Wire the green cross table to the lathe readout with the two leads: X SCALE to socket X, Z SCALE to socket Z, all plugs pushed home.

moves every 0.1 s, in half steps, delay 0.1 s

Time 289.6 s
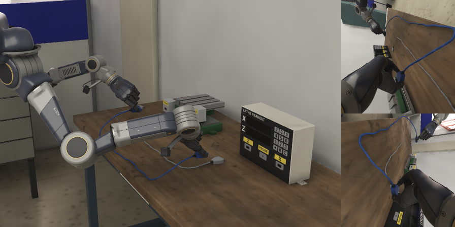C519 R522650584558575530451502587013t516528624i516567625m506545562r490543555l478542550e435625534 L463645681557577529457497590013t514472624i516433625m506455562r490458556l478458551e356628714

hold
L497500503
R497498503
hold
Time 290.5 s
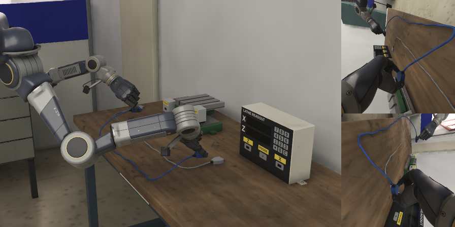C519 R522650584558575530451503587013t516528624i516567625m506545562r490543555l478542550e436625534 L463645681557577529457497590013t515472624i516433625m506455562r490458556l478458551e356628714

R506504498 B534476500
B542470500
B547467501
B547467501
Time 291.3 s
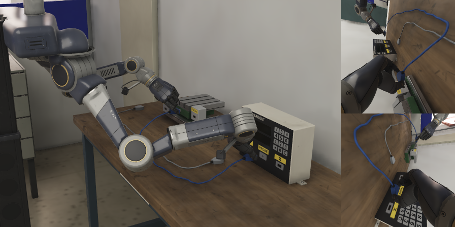C519 R563651579558576531451502587013t516528624i516567625m506545562r490543555l478542550e475626529 L504645676556577529457497590013t516472624i516433625m506455562r490458556l478458551e396628709

hold
hold
hold
hold
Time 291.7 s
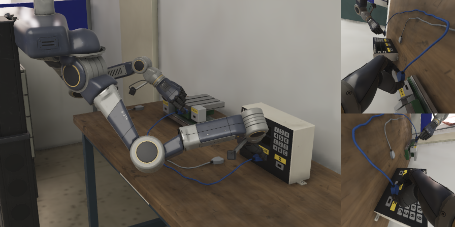C519 R568651579558576531451502587013t516528624i516567625m506545562r490543555l478542550e480626528 L509645675556577529457497590013t516472624i516433625m506455562r490458556l478458551e401628708

L506502500
hold
hold
hold
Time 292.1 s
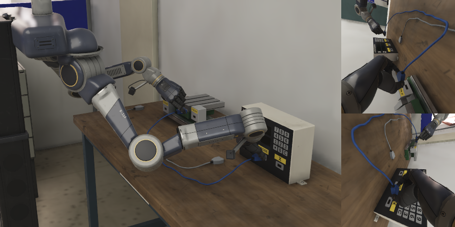C519 R567650579558576531451503587013t516528624i516567625m506545562r490543555l478542550e481625528 L508645676557577529457497590013t516472624i516433625m506455562r490458556l478458551e401628708

hold
hold
hold
hold
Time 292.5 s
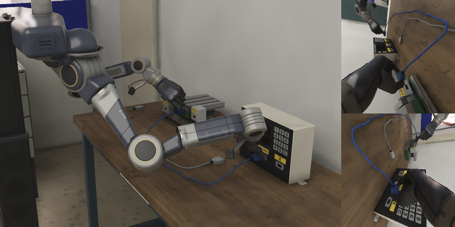C519 R567650579558575530451503587013t516528624i516567625m506545562r490543555l478542550e481625528 L508645676557577529457497590013t516472624i516433625m506455562r490458556l478458551e401628708

hold
hold
R500502500 L497502503
R506508498 L498510507
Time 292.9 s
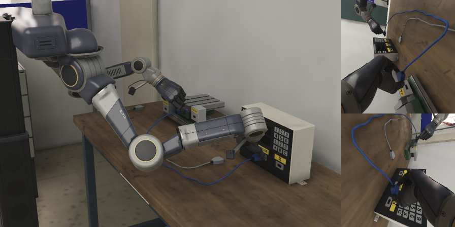C519 R567650579558576531451503587013t516528624i516567625m506545562r490543555l478542550e481625528 L508645676557577529457497590013t516472624i516433625m506455562r490458556l478458551e401628708

R511518496502498499500 L500522513
R517528494 L501530516
R521530493502498499500 L504530518
R521528495 L506530519
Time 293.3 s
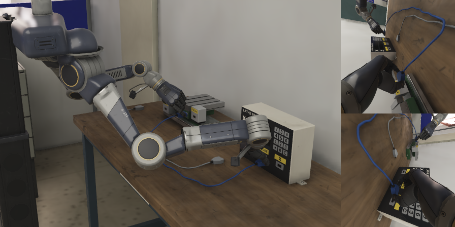C519 R571656578558575532450502587013t516528624i516567625m506545562r490543555l478542550e482625530 L509650679557577529457497590013t516472624i516433625m506455562r490458556l478458551e399629707

R524520503 L513522519
R525512506 L516512518
R522504509 L518504515
R516500509 L516500509
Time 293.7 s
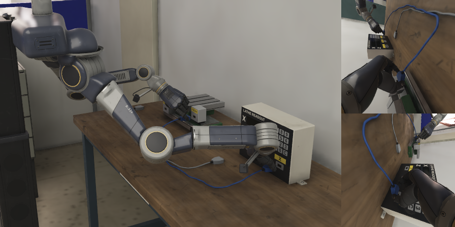C519 R577660578557575533449501586013t516528624i516567625m506545562r490543555l478542550e487622533 L512655682557577529457497590013t516472624i516433625m506455562r490458556l478458551e400630707

R511498507 L508498506
R506498504 L503498503
hold
hold
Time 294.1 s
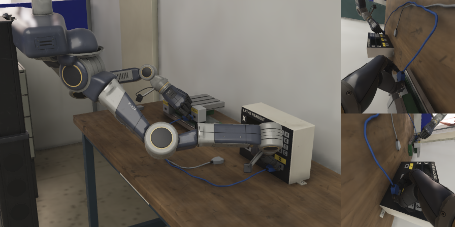C519 R579660580558575533450501586013t516528624i516567625m506545562r490543555l478542550e490619535 L514655684557577529457497590013t516472624i516433625m506455562r490458556l478458551e402629707

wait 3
R501498502 L503500501497502499500
R503498503 L506500504
R506498504 L506498506
R506498504 L506498506
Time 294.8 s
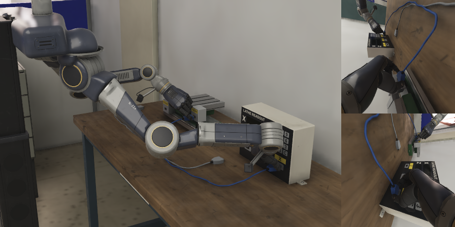C519 R580660580558575532450501586013t516528624i516567625m506545562r490543555l478542550e491619536 L515655684557577528458499591013t516472624i516433625m506455562r490458556l478458551e403628707

R506498504 L506498504
R508498504 L506500506
hold
L504500507
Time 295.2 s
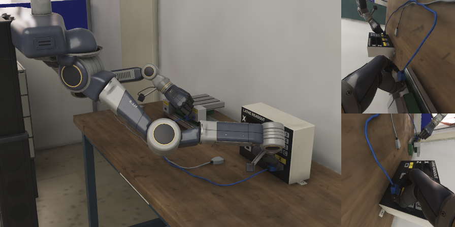C519 R581660580557575533450501586013t516528624i516567625m506545562r490543555l478542550e493617537 L517655685557577528458499591013t518472624i516433625m506455562r490458556l478458551e404628708

hold
hold
R509500503501498497500 L504502505504500499500
R513500506501498496500 L507502502506502498500t501468487
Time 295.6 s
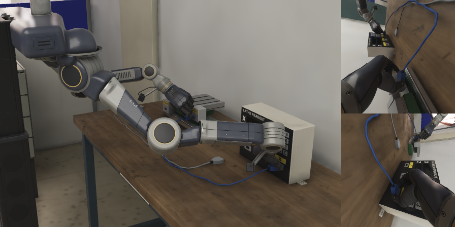C519 R581660580557575533449501586013t516528624i516567625m506545562r490543555l478542550e493617537 L517655685557577528458499591013t519472624i516433625m506455562r490458556l478458551e405627708

R516500509t502531487i505466485 L509502501
R516500509 L509502503502500499500t499467486i505533485
R515500508
hold
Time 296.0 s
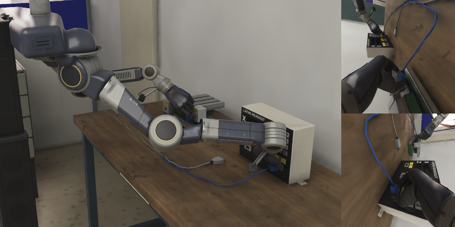C519 R582660581558575533448502586013t519528624i516567625m506545562r490543555l478542550e494616539 L517655684558576529459497591013t520472624i516433625m506455562r490458556l478458551e406627708

hold
hold
Lt497467486
L508500504502502499500
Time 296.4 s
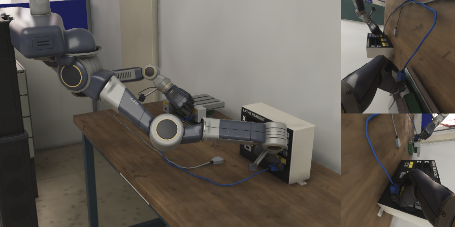C519 R582660581558575534448502586013t519528624i516567625m506545562r490543555l478542550e495615539 L517655684558576529459496591013t520472624i515433625m506455562r490458556l478458551e406627708

Rt498531488 L509502503506506500500
L510502505506508500500
L510502505504506501500
Lt496467486i506533485
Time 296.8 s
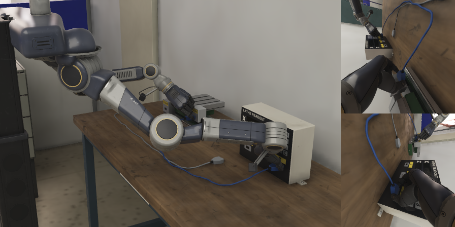C519 R582660581558575533448502586013t518528624i516567625m506545562r490543555l478542550e495615539 L517655684558576529463493593013t519472624i515434625m506455562r490458556l478458551e407626708

hold
hold
hold
L511502507499502498500t495467486
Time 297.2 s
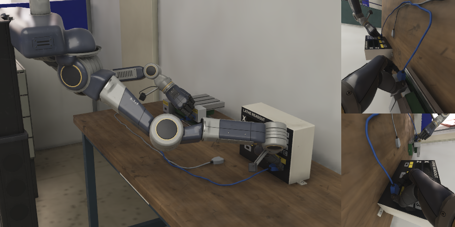C519 R582660581558575533448502586013t518528624i516567625m506545562r490543555l478542550e495615539 L517655684558576529463492593013t519473624i516434625m506455562r490458556l478458551e407625709

L513502508
L516500509
L518500511
Rt497532487i505466484 Lt500466486i504532486
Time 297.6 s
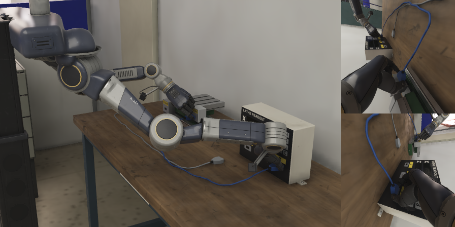C519 R582660581558574533448502586013t518528624i516567625m506545562r490543555l478542550e495615539 L518655685558576528464493593014t518473624i517434625m506455562r490458556l478458551e407625709

hold
L513502508
R509500503499500496500
hold
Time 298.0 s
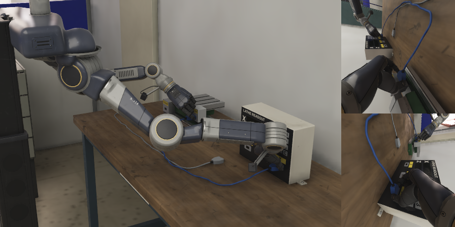C519 R582660581558574533448502586013t518528624i517567625m506545562r490543555l478542550e495615539 L519655685558576528464493593013t521473624i517434625m506455562r490458556l478458551e408625709

hold
R505500503 L506502504
R500498500 L501500502
R496498499 L498500501
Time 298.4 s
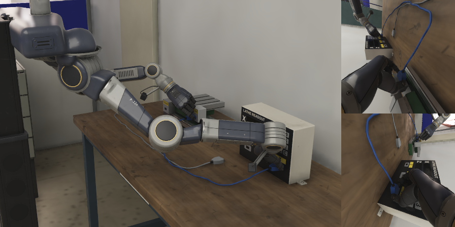C519 R582660581558574533448502586013t518528624i517567625m506545562r490543555l478542550e494616539 L518655685558576528464493593013t520473624i517434625m506455562r490458556l478458551e408625709

R493498498 L495500497
R493496498 L495498497
hold
R498496501 L498498501e504492505
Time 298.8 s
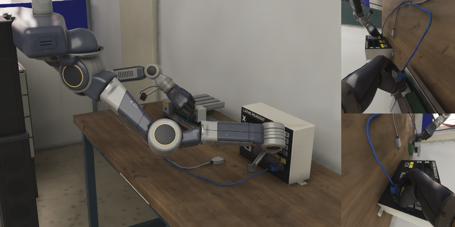C519 R582660581559574533449503586013t516528624i517567625m506545562r490543555l478542550e493618537 L518655685559576529464493593013t520473624i516434625m506455562r490458556l478458551e407626709

R501496502 L501498502
hold
hold
Rt499525492i503473490 Lt498474491i503526490
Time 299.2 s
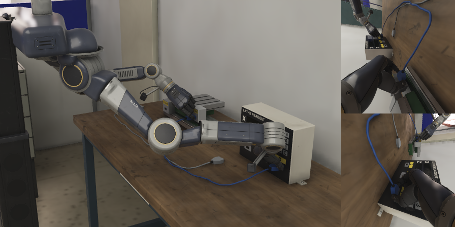C519 R582660581559574533449503586013t516528624i517567625m506545562r490543555l478542550e493617538 L518655685559576529464493593013t520473624i516434625m506455562r490458556l478458551e407625709

Rt499509498i501490498 Lt499491498i501509498
Rt500499500i500501500 Lt500501500i501499500
Rt500498500i500502500 Lt500502500i501498500
Rt499497500i500503500 Lt500503500i501497500
Rt499496500i500503500 Lt500503500i501496500
Rt499489500i500510500m500499505r500498504l500498504 Lt498511500i500489500m500501505r500500503l501502502
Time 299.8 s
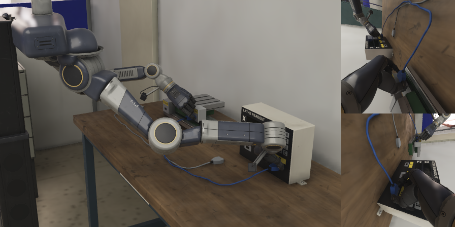C519 R582660581559574533448503586018t517525624i517570626m506545562r490543555l478542550e493617538 L519655685559576529464493593018t520476624i516431625m506455562r490458556l478458551e407625709

Ri499508500m500498507l500499503 Lt497509500i499492500m500501506r500501504l500501503
Rt499494500i499504500m500499508r500498507l501498505 Lt496506500m500500506r500502507l501502506
Ri499500500m500500506r500500504l501499503 Lm500500506r500500504
R496498499m500500504r500500502 L497498499i499500500m500501505r500500503l500500503
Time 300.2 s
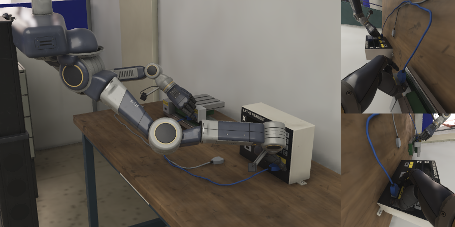C519 R582660581559574533448503586031t516515624i516579626m506543569r490541560l478540554e493617538 L519655685559576529464493593031t517485624i516422625m506456568r490459561l478460555e407625709

R491492499m500500503r500500502l500500502 L491488497t499500500m500501504r500500502l500500502
R484482497 L478474497r500500502
R471468495501502502500r500500502l500500502 L452456508499498498500r500500502
R458458499r500500502e471518470 L430448523497496499500r500501501l501500501
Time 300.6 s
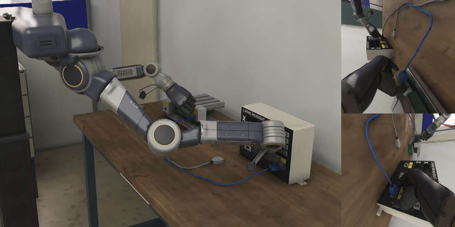C519 R581658581559574533448503586031t515515624i515578626m506544574r490541564l478539557e492618536 L517652684559576529464493593031t515485624i515421625m506457574r490459564l478461559e406625710

R448460509500502500500l501500501 L422466549497494499500r500501501
R443470519501502502500l501500501 L425490572
R444484527 L432506582496496501500e432508499
R446496535501502502500 L438514586496496501500e437506496
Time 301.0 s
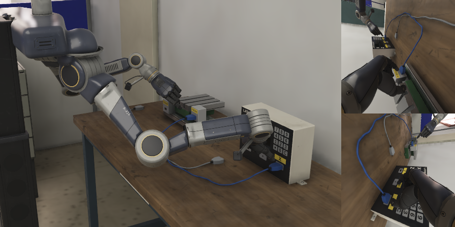C519 R571651582559574532450502587031t515515624i515578626m506544574r490541566l479539559e484624530 L501645694559575530461494592031t515485624i515421625m506456574r490460566l479461559e391627711

R449504538 L438518586498496501500e442508490
R450506540 L436516585498496501500e448506490
R451508542501502502500 L436514585498496501500e455504492
R451510542 L437516584497496499500e461500492
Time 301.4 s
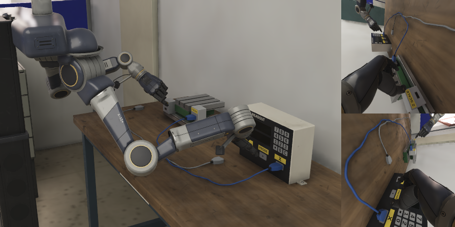C519 R561651589559575531451502587031t515515624i515578626m506544574r490541566l479539559e476631531 L489648710558576530459496591031t515485624i515421625m506456574r490460566l479461559e378629709

R451510542 L437518584498496501500
R453510541500502500500 L437516584498496501500
R452512539 L437514584498496501500
R452510539501502502500 L437514584498496501500e481488506
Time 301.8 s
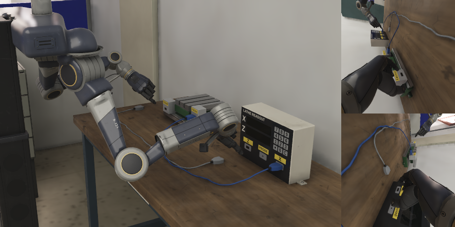C519 R549653599559575530453501588031t515515624i515578626m506544574r490541566l479539559e469637534 L474652732558576530456499590031t515485624i515421625m506456574r490460566l479461559e370629707

R453510541 L437516584498496501500e483482512
R453510541501502502500 L441516581498496501500e490482514
R460508532 L449512568500496500500e494482515
R468506525 L458508552
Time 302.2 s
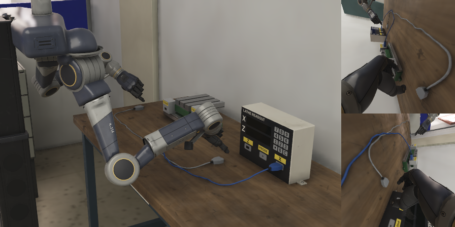C519 R540656607558576530454501589031t515515624i515578626m506544574r490541566l479539559e462643538 L462655748557577530453500589031t515485624i515421625m506456574r490460566l479461559e366626709

R478506516 L472504535
R486504509 L485502520
L494500506
hold
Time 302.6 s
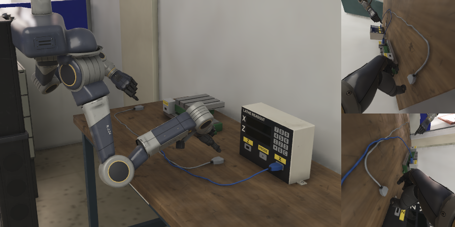C519 R534657613558576529454501589031t515515624i515578626m506544574r490541566l479539559e458645540 L454657759557576530452500588031t515485624i515421625m506456574r490460566l479461559e366623711

hold
hold
hold
R501500496 L501500496
hold
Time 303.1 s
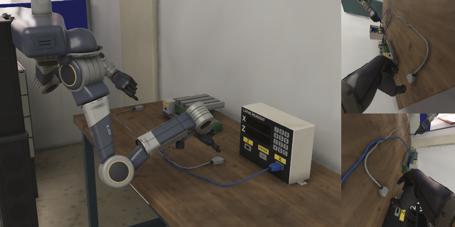C519 R534657613558576530454500589031t515515624i515578626m506544574r490541566l479539559e458645540 L454657759557577531452500588031t515485624i515421625m506456574r490460566l479461559e366623711

hold
R499498496
hold
R499500498 L499498498
R502506499 L504504501
R507514502 L509512503500502500500
